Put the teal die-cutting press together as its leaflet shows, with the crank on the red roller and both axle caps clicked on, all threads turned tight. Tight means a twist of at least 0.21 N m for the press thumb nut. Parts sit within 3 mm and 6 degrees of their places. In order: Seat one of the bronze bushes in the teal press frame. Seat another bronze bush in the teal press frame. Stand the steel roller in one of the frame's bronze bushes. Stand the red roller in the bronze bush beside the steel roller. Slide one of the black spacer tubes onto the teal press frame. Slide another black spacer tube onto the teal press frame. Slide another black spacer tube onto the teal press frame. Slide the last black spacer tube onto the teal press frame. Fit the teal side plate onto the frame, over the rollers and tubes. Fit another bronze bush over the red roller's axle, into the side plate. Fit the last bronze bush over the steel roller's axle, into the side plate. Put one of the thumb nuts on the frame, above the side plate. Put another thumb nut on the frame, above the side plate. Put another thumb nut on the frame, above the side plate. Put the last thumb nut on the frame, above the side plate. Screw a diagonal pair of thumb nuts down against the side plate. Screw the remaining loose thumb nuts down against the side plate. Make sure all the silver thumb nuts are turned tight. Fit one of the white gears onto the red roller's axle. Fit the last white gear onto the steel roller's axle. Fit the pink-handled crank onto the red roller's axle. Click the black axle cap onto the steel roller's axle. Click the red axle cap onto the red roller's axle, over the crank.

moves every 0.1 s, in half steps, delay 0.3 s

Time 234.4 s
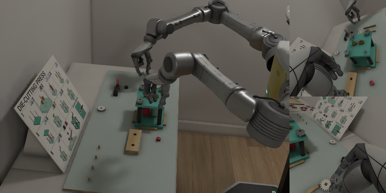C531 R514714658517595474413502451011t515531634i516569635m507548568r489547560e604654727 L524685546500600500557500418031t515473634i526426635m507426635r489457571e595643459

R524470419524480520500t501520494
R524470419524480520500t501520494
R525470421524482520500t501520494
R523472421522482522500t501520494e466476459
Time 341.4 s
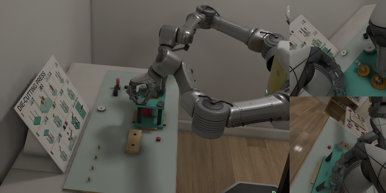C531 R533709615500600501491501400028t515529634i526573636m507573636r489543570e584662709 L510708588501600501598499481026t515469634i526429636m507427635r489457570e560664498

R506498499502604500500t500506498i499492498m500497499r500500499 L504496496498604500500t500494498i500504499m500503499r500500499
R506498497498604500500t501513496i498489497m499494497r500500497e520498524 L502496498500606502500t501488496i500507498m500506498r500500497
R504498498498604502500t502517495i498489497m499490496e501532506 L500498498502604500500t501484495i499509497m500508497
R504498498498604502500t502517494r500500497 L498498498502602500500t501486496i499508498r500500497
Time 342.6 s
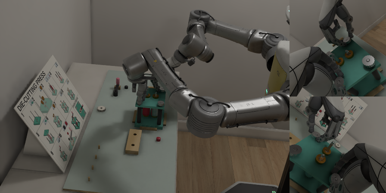C531 R533709614500600499402500517022t515531634i526569635m506569635r489544568e577662699 L509708587500600500472500404023t516468634i526430635m507428635r489456568e559667501

R500498502498396500500t500498500i500504500m500503500 L504498502502396502500i500500499
R498500502498396500500e532490535 L504500502502398502500e506506483
R498498502498396500500 L504500504502398502500i500501500m500501500
R498496502496398500500t500499500r500500501 L502500504500396502500i500501500
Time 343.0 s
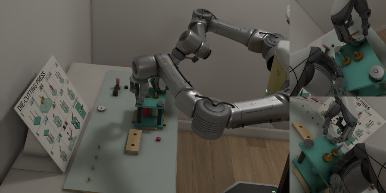C531 R534708615501600501412501453025t515531634i526572636m506572635r489544568e586663712 L509708587501600498537498407024t516468634i526428635m507427634r489456568e564662489

R498498500496398498500t500503500i500495500m500497500r500500503 L502498502498396502500t500502501i500499501m500501501r500500503
R500498500498392498500t501505500i500493500m500495500 L502498504498392502500t499500500m500499500
R502496498498414498500i499493500m500495500 L502498504498416502500t500493498i499502499m500503499r500500501
R504496496498496498500t501504500i499498499m500494500 L502498502498496502500t501485496i499507498m499507498r500500497
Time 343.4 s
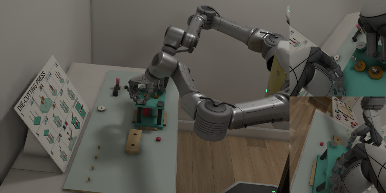C531 R533709615500600501467501405029t515529634i526574636m506574636r489544569e586661712 L510708588501600500591499458024t516468634i526428635m507427635r489456568e562664493

R504498498500572500500t500503499i499494498m500498499 L502498498498572500500t501483495i499508498m499508498
R506496499502604500500t501510497i499492498m500496498r500500498 L504496496498602500500t501484495r500500497
R506498497500606500500t501516495i498488497m500493496r500500497 L500498496500606502500t501485495r500500497
R504498498498604502500t501516495m500491496r500500497e505518508 L498498496502606500500t501486496m500508497r500500497
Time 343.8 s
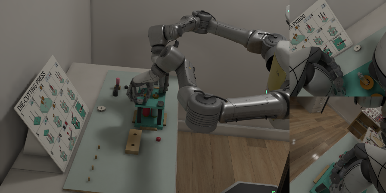C531 R533709615500600500496500400021t515532635i526571636m506569636r489544571e585662711 L510708588501600500599499486021t516467634i525431634m506429635r489456568e561664496

R504496498498606502500t501516495i498489497r500500497 L498496498502608500500t501486496r500499497
R504498498498610502500t501516495r500500497 L498498500502610500500t500487496i499507498r500499497
R504496498500606502500t501516495r500500497 L500496500502606500500t500486496m501505498r500499497
R502496496500572504500t501516495r500501497 L502496504504574500500t500486496
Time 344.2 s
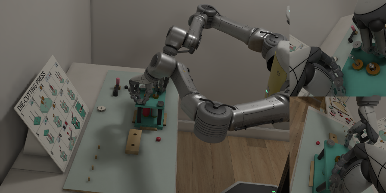C531 R533709615501600501428501431019t516533634i526569636m506569635r489544568e587662713 L510708587501600499561498421020t516465633i526430635m506429635r489456565e564664489

R502496498500530504500t501517495r500501497 L505496506502534498500t500486496r500499498
R504496500500508502500t501518495i499492498r500501497 L506496503t500485496
R502496500t501518494r500501497 L504496504500502500500t500485495r500498499
R502496498500504500500t501515496i498493498m500494498 L504498504500504500500t500487496i499506499m500503499r500499500
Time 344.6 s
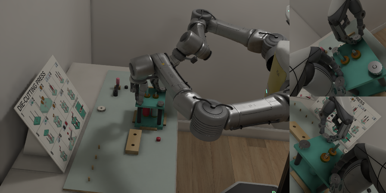C531 R533709615500600499401500485019t516532634i526567636m507568635r489544564e582663706 L509708587500600500504500400020t516466634i526430635m506431634r489455561e561666494

R502496498500538500500t500506498i499497499m500497499r500500501 L504498504500538500500t500495499i499502500m500501500
R502496498500576500500t500499500i499500500m500500499 L502498504500576500500t500501500i500499500m500499500r500501500
R502498498502532500500i500501500m500500499 L500498502500532500500r500501500e487504533
R502498502502450500500 L502498502500452498500i500499500
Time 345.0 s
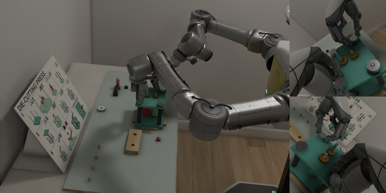C531 R533709615500600499400500491019t516532634i526568636m507569635r489546561e580663703 L509708587500600499499499400020t516466634i526430635m506430634r489453560e560667496

R504496504500404500500t500501500i500502500m500501500e547506570 L506496501498404500500t500500499i500499500m500499500
R504496504500396502500t500499500i500503500m500502500 L506496503500396502500t500501500i500499500m500498500
R502498504498396502500t499497500i500504500m500504500 L504498502502398502500
R500500502498396500500m500504500 L504500502502398502500i500500499e507516485
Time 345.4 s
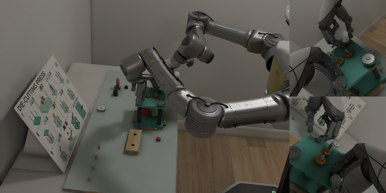C531 R533709614501600500401501490023t515530634i526569636m507570635r489545563e582663706 L509708587500600499500499400024t516468634i526428635m506429634r489454560e562665493

R498498502498398498500 L504500502500396502500t500502500i500501500r500501503
R498498502498398498500i500502499m500500501r500499503 L502500502500396502500i500500501r500501506
R500496500496406498500m500499500r500499504 L502498504500404502500i500500501m500500501r500501506
R502496498496428500500r500499504 L502498504500428502500t500501500r500501504
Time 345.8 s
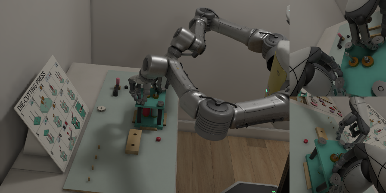C531 R534709615500600502435501424030t515528634i526573636m507574635r489545563e588661714 L510708588501600499568499427026t515469634i526428634m506427634r489454560e564665489

R502498498498450500500i499500500r500499504 L502498502498450502500i500499500r500501504
R502500498500460498500i499499500r500499504 L502500500498460502500t500501500
R502500500500462498500t500503500m500498500r500500504 L502500500498462500500t500499500i500503500m500502500r500500504
R502500500500462500500t501505500i500496500m500496500 L502500502498464500500t501496500i500505500m500505500
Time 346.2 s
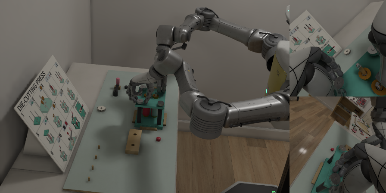C531 R533709615499600500490500401031t515527634i526575635m507574635r489544567e585663710 L510708588501600501598499480028t515471634i526427635m506427635r489456567e560665497

R502500498500468500500t501505500m500496500 L502498502498468500500i500506500
Rt501505500i500496500m500495500 Li500501500m500502500
R502498500t501504500i500495500m500501500 Lt500501500i499502499
R504498500502504500500t500502499i500499500m500499500 L504500500500502500500t501487497i499508498m500508497r500500498
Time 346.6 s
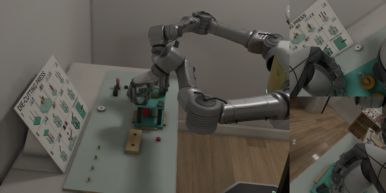C531 R533709615500600499518499402025t515531634i525572635m507571635r489544571e581666705 L510709588500600501600500507024t515469634i526430636m506429636r489456571e558666503

Rt501515495i499494498m500493497r500500498 L504500500500504500500t502475491i498515495m500514494r500500497
R502498500500504500500t503527490i498488496m499486494r500500497 L504498500500504500500t503469487i497518493m499517492r500500497
R502498500500504500500t504533487i498484495m499484493r500500497 L502498500500504500500t503470488i497517494r500500497
Rt503532487i498485495r500500497 Lt503470488i497517494m499517493r500500497
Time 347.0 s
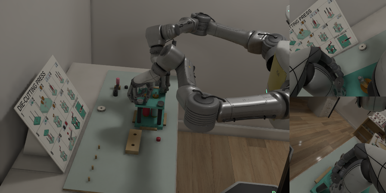C531 R533709615500600500521500402022t515532634i526571636m507570635r489544571e581666705 L510709588500600500599499511020t516467634i526431635m506430635r489456571e558666503

Rt503532487i498484495r500500497 Lt503470488r500500497
Rt503532487r500500497 Lt503470487r500500497
Rt503532487r500500497 Lt503470487r500499497
Rt503532487r500501497 Lt503470487r500499497
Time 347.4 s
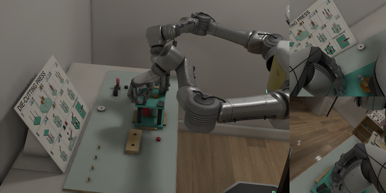C531 R533709615500600500519500402018t516534634i526569635m506568635r489544567e581666705 L510709588501600500600499508018t516466634i526433635m505431635r489456567e558666503

Rt503532486r500501497 Lt503470488r500499497
R504498500500514500500t503532486r500501497 L504498500500514500500t503470488
R504498500500532500500t503532486r500501498e514486519 L504498500500532500500t503470488r500499498e510498475
R504498498500546500500t503531486m500485493 L504498498500546500500t502470488m501516493
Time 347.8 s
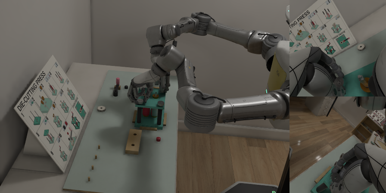C531 R533709615500600500519500402018t516534634i527569635m506568635r489544563e581666705 L510709588501600500600499508018t516466633i526433635m505432635r489455563e558666503

R504498500500552502500t503531486r500502499 L504498498500552500500t502470487i497517494r500499499
R504498500498540502500t503532486 L504498500500540500500t502470488
Rt503532487m500485494 Lt502470488m500515494
R504498498500506500500t503532487 L502498502502506500500t502470488i496519493
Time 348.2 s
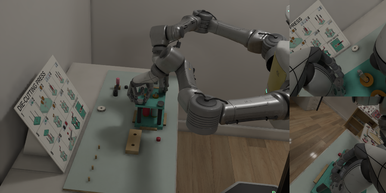C531 R533709615501600500494500400018t516534634i527568635m506568635r489546561e585662710 L510709588501600499599499484018t516466633i526432635m506432635r489454560e560665496

Rt503532486i495485494 Lt502470488m500514494
Rt503532487 L504498502t502469487
Rt503532486 Lt502469487
R504498500500518500500t503532486 L504498502500518500500t502469487
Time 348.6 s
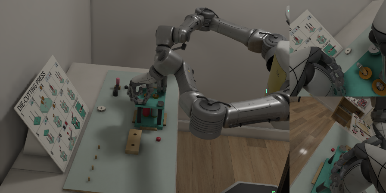C531 R533709615500600500482500402017t516534634i528568635m507568635r489547560e586662712 L509709587500600500596500472019t516467634i526431636m506433635r489454560e561666495

R506498499500540500500t503532486m500486494 L504498502500540500500t502469487m500513494
R506498497500538500500t503532486i497483494m499488494 L504498502500538500500t502469487i497520493
Rt503532486m499489495 Lt502470488
Rt503532486 Lt502470488i497522492m500510495
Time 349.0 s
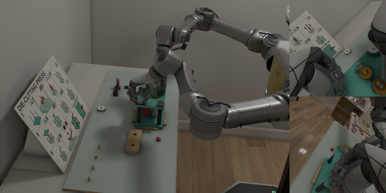C531 R533709615500600500473500404017t516534634i526570635m507566634r489547560e587661713 L509709587500600500593500464018t516466633i526431636m506434635r489454560e562666492

Rt503532486 Lt502470488
Rt503529489i497484495m500491496 Lt501473490i497520493m500509496
Rt501514496i499493498m500496498 Lt500487496i499509497m500504498
Rt500499500i500501500m499500500 L506498503t500501500i499500500m501500500
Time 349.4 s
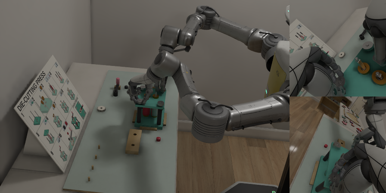C531 R533709615500600500462500407018t516534634i526570635m507566634r489547560e588660713 L509709587500600500588500453018t516466633i526430636m505435635r489454560e563666491

Rm500501500 Li500499500m500499500
R506498499 L506498503500502500500t500501500
Rt500501500i500501500m500501500 Li500499500m500500499
R504498500t500500499i500502500m500501500 Lt500502500i500499500m501499500
Rt500498499i500504500m500504500 Lt499504500i500496500m501495500r500501502
Rt500497499i500503500 Li500497499m501493499r500501505
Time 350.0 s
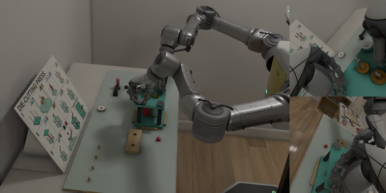C531 R533709615500600500461500408023t515531634i526572635m506568634r489547560e588660714 L509709587500600500588500452022t516468634i526427636m505432635r489454560e563666491

Ri500501500 Lm502494499r500501506
Rt500498500i500499500r500498503 Li500500499m501497500r500501506
R502498500m500501500r500499505 Li500502501m501500501r500501505
R502496500500496500500t500500501m500501501r500499506 L502496500500496500500t500501501i500502501r500501504
R502494500500494500500r500499506 L502494500500494500500i500502500m500502500r500501503
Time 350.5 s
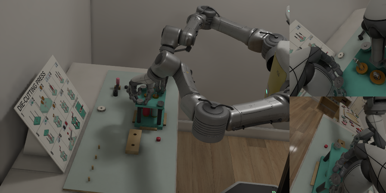C531 R533709615500600500461500408029t515528633i526575635m506572634r489547560e588660714 L510709588500600500588500452031t515472634i526424635m507425634r489455566e563666491

R502490500500494500500m501501501r500499505 L502490500500494500500
R498480500500498500500r500498504 L504478500
R490466501500502500500 L506462499e500476502
R470464503500510500500 L528462497e505470493
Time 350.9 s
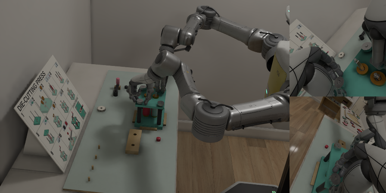C531 R533708615500600500464500407029t515528634i526574635m506573635r489545568e588660713 L510708588500600500589500454030t515473634i526427636m507426635r489457571e563666492

R444472503500520502500e484484479 L558476494500502500500e512480483
R428486505500526502500e479492474 L575490491500504500500e514494479
R424494505500526500500e477498470 L581498490500506500500
R438502506500522500500 L570504493
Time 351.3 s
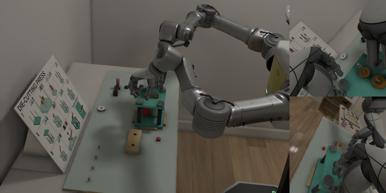C531 R528702615501600500460500408029t515528634i526574635m507573636r489543571e586656711 L514702588500600500589500455030t515473635i526427635m507426635r489457571e564661490

R456510504500516502500 L550508495500504498500
R478510502500510502500 L530506499
R492504503500504502500 L514502501
hold
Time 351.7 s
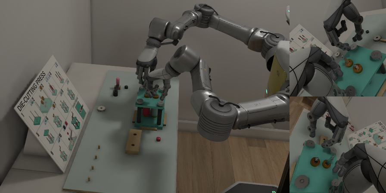C531 R514702616501600500445500416029t515528634i526574635m507573636r489543571e582656706 L528702586499600500588501452030t515473635i526427635m507426635r489457571e567661485

hold
R504508500500484502500 L502508500498484500500
R504518500500470502500 L502518498498468500500
R502522500500464502500 L502522500500462500500
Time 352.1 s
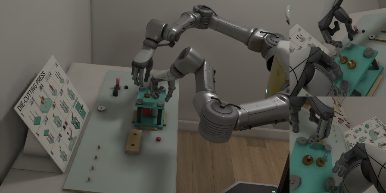C531 R512703617500600500443500418029t515528634i526574635m507573636r489543571e582657706 L531703586500600500587500452030t515473635i526427635m507426635r489457571e567661485

R502518500500462500500 L502520500500462500500
R502512500500462500500 L502512502498462500500
R502506500500462500500 L502506502498462502500
R502502500500462500500 L502502502498464502500
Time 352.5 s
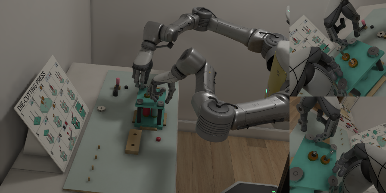C531 R512707617499600500462500408029t515528634i526574635m507573636r489543571e580661704 L531706586501600500596499472030t515473635i526427635m507426635r489457571e564663489

R504502500500464500500 L504500502500464500500
R502500500500464500500 L502500500500464500500e486494538
R502500500500464500500t500502500i500499500m500498500 L502502502498464500500t500497500i500501500m500501500e487474533
R500500500502464500500t501505500i500496500m500494500 L502502500498464500500t501494500i500504500m500504500e490464539
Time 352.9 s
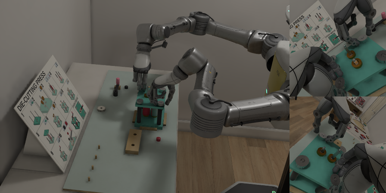C531 R512708617499600499489499401029t515528634i526574635m507573636r489543571e577665699 L531708586500600500600500499030t515473635i526427635m507426635r489457571e560664497

R502500500502466500500t501505500 L502498502498466500500m500504500e491464535
Rt501505500i500496500m500494500 L502496500500480500500t501495500i500504500m500505500e498466520
R502498500t500499500i500495500m500499499 Lt501494498i499502499m500502499e503472506
Rt501506498i499498499m499496498 L504498500500502500500t502481494i498508498m499508497r500499498
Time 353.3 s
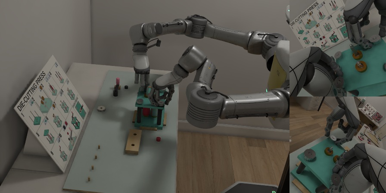C531 R512709617499600499516499401024t515531634i526571635m507570636r489543571e574667693 L531709586500600500597500526024t515469635i526429635m507429635r489457571e558657504

R502500500500504500500t502520494i498492498m499490496r500501498 L502498500500504500500t503470488i498514495m499514494r500500497e504482500
Rt503530489i498488496m499485494r500500497 L502498500500504500500t503468487i498517495m499516493r500500497
R502498500500504500500t502524492i498490497m500489496r500500497 L502496500500504500500t503467486i498517494r500500497
Rt502525491i498488496m500487495r500500497 Lt503468486m500516493r500500497
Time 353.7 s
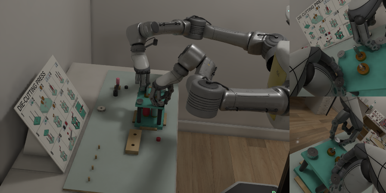C531 R512709617499600499521500402021t515531634i526570635m507568635r489543571e573667692 L531709586500600500595500531021t516466634i525429635m507430635r489456570e559652504

Rt503528490i498487496m499486494r500500497 Lt503468487r500500497
Rt503531487i498485495m499484493r500500497 Lt503468487r500500497
Rt503533486r500501497 Lt503468487r500499497
R504498500500504500500t503533487r500501497 L502498500500504500500t503468486r500499497
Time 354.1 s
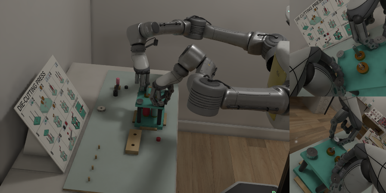C531 R512709617500600499518499402019t516533634i526569635m507567635r489544567e573667693 L531709586501600500596500528019t516466634i527431635m507431635r489456566e559651504

R504498500500520500500t503532487r500501497e507492513 L502498500500520500500t503468486
R506498499500536500500t503533487 L502496500500536500500t503468486i496515495r500499498
R506498499500548500500t503533486r500501498 L502496498500548500500t503468486
R506498499500552500500t503533486 L502496498500550500500t503468487r500499499
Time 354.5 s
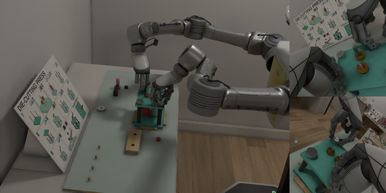C531 R512709617500600499516499401018t516533634i527568635m507567635r489545563e574666694 L531709586501600500597499526019t516466634i527431635m508431635r489455562e560652502

R508498499500534500500t503533486r500502499 L502496498500532502500t503468487i498516495m499514494r499499499
Rt503533486 L502496500502514502500t503468486m499513494
Rt503533486 Lt503468486i498517494
Rt503533486i496485494 Lt503468486
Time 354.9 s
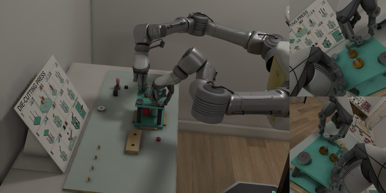C531 R511709617500600500483500401018t516533634i527568635m507566635r489546561e578663701 L531709585501600499600499494019t516466634i525430635m507432634r489454561e563653494

R508498499500506500500t503533486 L502498500500504500500t503468486
R508498499500526500500t503533486 L502498500500524500500t503468486e508498481
R508498499500542500500t503533486 L502496500500542500500t503468486
R506498497500532500500t503533486i497485495 L502496500500532500500t503468486
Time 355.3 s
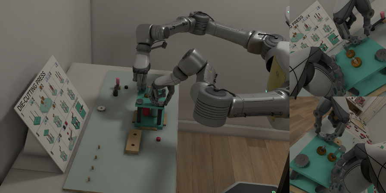C531 R511709617499600500481500402018t516533634i526569635m507566635r489547560e579663702 L531709585500600500600500491018t516466634i526431635m506432634r488454560e563654493

R504498498500514500500t503532486 Lt502469487
Rt503533486 Lt502469487
Rt503533486 Lt502469487
R504498500500506500500t503533486 L502498502502506500500t502469487
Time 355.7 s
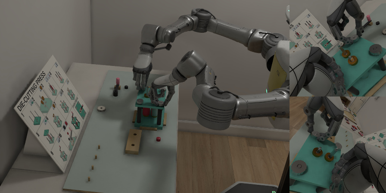C531 R512709617500600500462500408018t516533634i526567634m507567635r489547560e581661704 L531709585500600499596500472018t516465634i526430635m506432634r488454560e566653489

R504498500500526500500t503533486 L502498502500526500500t502469487i497518494
R504498500500542500500t503533486m499483492 L502496502500542500500t502469487m500512495
R504498500498532500500t503533486i498487495 L502496504502532500500t502469487
R502498500498514500500t503534486 L504498504502514500500t502469487i497519493m500509496
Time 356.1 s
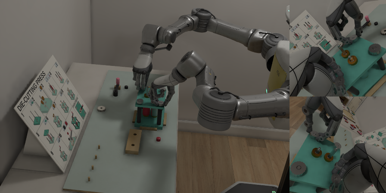C531 R512709617500600500458500409018t516533634i526567635m507568635r489547560e581660705 L531709585500600499595500468018t516465634i526430635m506433634r488454560e567654487

Rt503534486i498490496 L505498506t501469487
Rt503534486 Lt501469487i498520493
R500498502t502526490i498493497m499486494 Lt501476491i499515495m500507497
Rt500509497i499497499m500495498 Lt500492498i500505499m500502499
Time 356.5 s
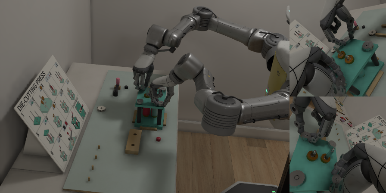C531 R513709617500600500443500418018t516532634i526565634m507568636r489547560e582659706 L531709585500600500588500452017t516465634i525429635m506435634r488454560e568654484

Rt500499500i501500500m500500501 Lt500501500i499500500m500499500
Rm500501500 Li499499500
Ri500501500 Lm500499500
Rt500501500m500501500 L504498504t500500499i500499500m500499500
Rt500498500i499503500m500503500 Lt500502500i500497500m500497500
Rt499496499i499506500m500505499r500498503 Lt500503500i500496500m500496500
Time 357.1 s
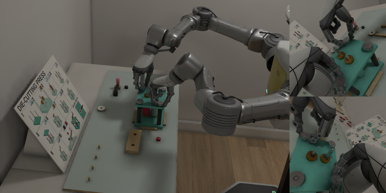C531 R512709617500600500443500418023t515530634i527567634m507570636r489547560e582659706 L531709585500600500588500452022t516468634i525427636m505433634r488454560e568654484

Ri499508500r500497507 Li500497500
Rt500499500i499506501m500502500r500497507 Li500500499m501498499
Ri500501501m500499500r500499506 Lt500502500i500502500m501499500r500501504
R502496500500498500500r500500504 L502498500500498500500i501503500m501499501r501503507
R502496500500496500500t500501500i500498500r500500503 L502496500500496500500m501498501r501503507
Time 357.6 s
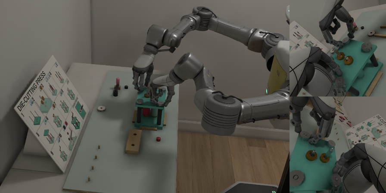C531 R512709617500600500443500418032t515526634i526575634m507575635r489544565e582659706 L531708586500600500588500452028t515471634i525423636m505429634r488454560e568654484

R502492500500494500500 L502492500500494500500r500501506
R502486500 L502488500r500500504
R504472500r500500501 L498476500r500500503
R512460499 L488464501500504500500
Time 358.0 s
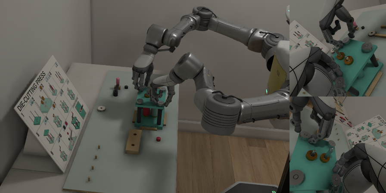C531 R512709617500600500444500417030t515527634i526574635m507574635r489544570e582659706 L531708585500600500588500453029t515472634i526427635m507427635r489457567e568654485

R538464496e511474509 L464466503500514500500r500500501
R564480494500504500500 L438480506500522500500
R580492492500506500500 L427490509500526500500
R580498492500506500500 L427496509500526502500e488504519
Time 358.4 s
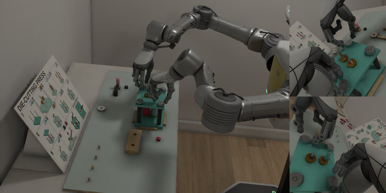C531 R514703617500600500446499416030t515527634i526574635m507574635r489544571e584655707 L529703586500600500588500452030t515472634i526427635m507426635r489457571e568651485

R564506494500504500500 L442502506500522502500e488506519
R546510496 L462506502500514502500e491508513
R526506498500502498500 L482506502
R510502499
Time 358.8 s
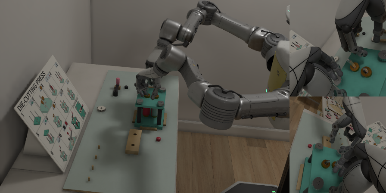C531 R529701615499600500442499418030t515527634i526574635m507574635r489544572e589653713 L513701587501600499578499437030t515472634i526427635m507426635r489457571e566651489

hold
hold
R500508500500484500500 L502508498502486502500
R500518500502468500500 L502518500502470502500
